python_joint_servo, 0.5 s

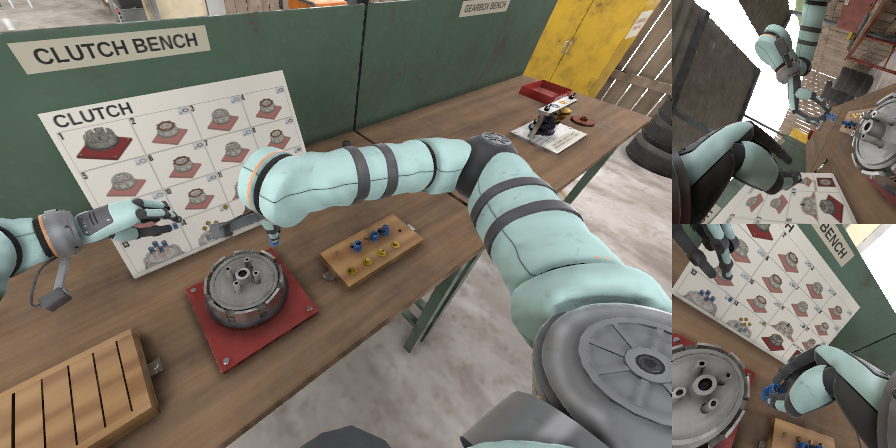R joints 76 54 -62 124 92 -122 135, 467 -130 168, 0 0 -100, 98 -22 0, 10, tips 13 28 105, 20 52 105, 5 50 105. L joints 47 31 -23 89 121 -63 -53, 539 21 195, 31 -65 -70, 11 75 -65, 5, tips 13 -27 105, 13 -52 106, 6 -37 62. Torso joints 271. Base. Head -29 41. Camera 118 -41 550, 60 -37 -71, -48 -87 5
right.servo_j([1.322, 0.935, -1.083, 2.164, 1.599, -2.124, 2.353])
right.gripper.move(0.010)
right.move_thumb(0.013, 0.028, 0.105)
right.move_index(0.020, 0.052, 0.105)
right.move_middle(0.005, 0.050, 0.105)
left.servo_j([0.825, 0.543, -0.400, 1.559, 2.117, -1.104, -0.917])
left.gripper.move(0.005)
left.move_thumb(0.013, -0.027, 0.105)
left.move_index(0.013, -0.052, 0.106)
left.move_middle(0.006, -0.037, 0.062)
torso.move(0.271)
base.move(0.000, 0.000, 0.000)
head.move(-0.509, 0.708)

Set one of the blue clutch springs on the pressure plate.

right.servo_j([1.416, 0.647, -1.189, 1.976, 1.588, -2.195, 2.499])
right.gripper.move(0.000)
right.move_thumb(0.013, 0.039, 0.101)
right.move_index(0.019, 0.046, 0.103)
right.move_middle(0.005, 0.045, 0.103)
left.servo_j([0.825, 0.544, -0.400, 1.562, 2.116, -1.103, -0.914])
left.move_thumb(0.013, -0.028, 0.105)
left.move_middle(0.005, -0.037, 0.062)
